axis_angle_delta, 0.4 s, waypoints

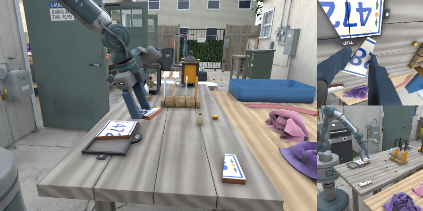R 500 279 94, 32 20 -93, 32 89 31, 48. Base. Camera 586 -411 310, -5 96 -29, 100 5 0

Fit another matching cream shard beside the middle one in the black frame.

position: -8.5 -8.3 -2.9; rotation: -0.26 0.34 0.90 27.8; gripper: 3.8
